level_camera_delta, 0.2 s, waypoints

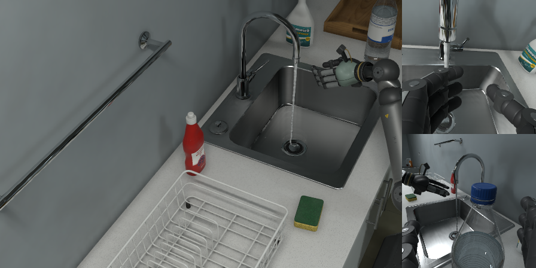R 599 993 1704, -89 7 -44, -45 -11 89, 126, tips 0 -75 145, 23 74 147, 0 74 147, -23 74 147. L 315 1085 1429, -64 42 64, 67 -12 74, 31, tips 0 32 145, 23 -16 147, 0 -16 147, -23 -16 147. Camera 2171, -4 68 73, 100 6 0

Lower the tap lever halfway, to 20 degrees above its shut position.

R500500501500500500500 L505507514499496497485t500487499i500504499m500504499r500504499
